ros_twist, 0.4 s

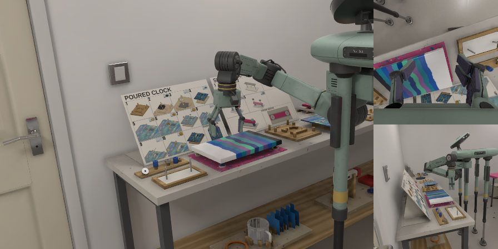R 333 445 143, 4 5 -100, 13 99 6, 91. Base. Camera -850 1030 539, 90 -33 -26, -37 -93 -9

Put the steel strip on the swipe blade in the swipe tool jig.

twist: {linear: {x: 0.125, y: -0.191, z: 0.014}, angular: {x: 0.25, y: -0.19, z: -0.62}}
gripper: {position: 0.047}
cmd_vel: {linear: {x: 0.001, y: -0.001}, angular: {z: -0.001}}
